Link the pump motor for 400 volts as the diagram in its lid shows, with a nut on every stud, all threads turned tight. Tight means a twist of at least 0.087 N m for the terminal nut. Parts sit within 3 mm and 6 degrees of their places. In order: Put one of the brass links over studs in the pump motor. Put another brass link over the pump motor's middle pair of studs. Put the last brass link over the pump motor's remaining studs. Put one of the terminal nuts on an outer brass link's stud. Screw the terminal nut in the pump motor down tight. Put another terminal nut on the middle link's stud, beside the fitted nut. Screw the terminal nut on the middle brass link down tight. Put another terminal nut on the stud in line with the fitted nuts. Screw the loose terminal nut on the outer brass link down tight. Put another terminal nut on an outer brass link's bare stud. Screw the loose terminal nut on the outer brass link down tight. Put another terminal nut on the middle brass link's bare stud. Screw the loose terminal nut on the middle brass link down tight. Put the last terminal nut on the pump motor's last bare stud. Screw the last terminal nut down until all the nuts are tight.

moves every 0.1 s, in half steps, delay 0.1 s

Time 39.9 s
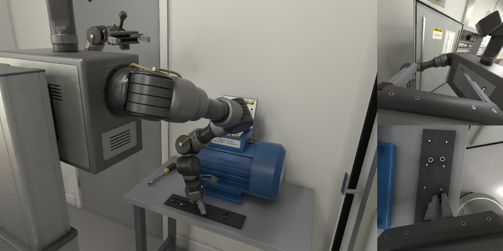C519 R517665474531595496489500401009e540560464 L448502503553507415415506448110e370548559

R500432506507488506500
R500416508512480509500
R499412512518476511500
R500414515520472511500e551430458
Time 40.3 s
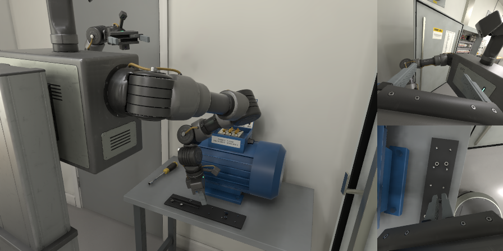C519 R517651475527596505499506400009e548547460 L447502503553507415415506448110e370548559

R503410519518470509500e552428454
R506406524517468507500e546426450
R508402531512466503500
R513400538508466500500
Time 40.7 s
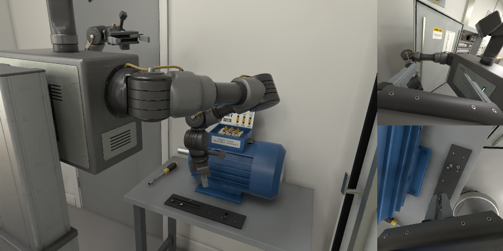C519 R518630481517596524523520405009e557532450 L448502503553507415415506448110e370548559

R516400541503466495500
R517402544502468492500
R521404547498468491500e498422483
R524408552496466491500e496424482
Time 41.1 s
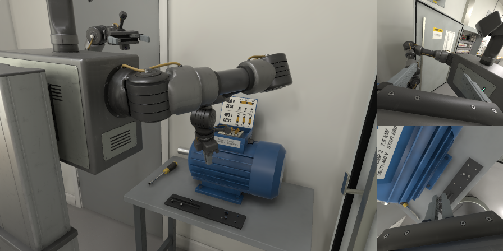C519 R522609490515595529547520414009e560515444 L448502503553507415415506448110e370548559

R526414559497466489500
R528422565497466489500
R534436573495466488500
R539450581494464490500
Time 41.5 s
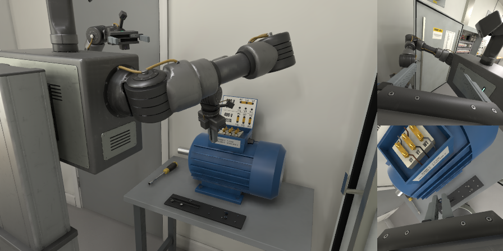C519 R527594501515594530565514426009e558504443 L448502503553507415415506448110e370548559

R541468589496464491500
R543484596496466491500e476494537
R545498597496466491500e471500546
R545506597496466491500
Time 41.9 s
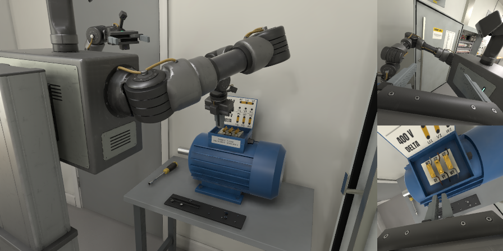C519 R537588523513595530585505447009e553503450 L448502503553507415415506448110e370548559

R538512582498472493500
R531514564498478493500
R518516540499484496500
R509516521499490498500
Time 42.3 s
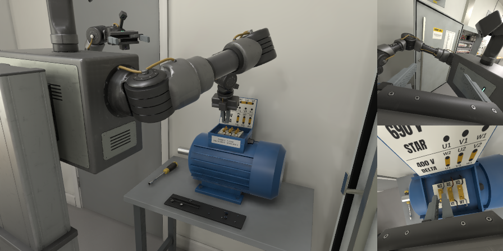C519 R543590536511595529592501461009e547506459 L448502503553507415415506448110e370548559

R504510507
hold
hold
hold
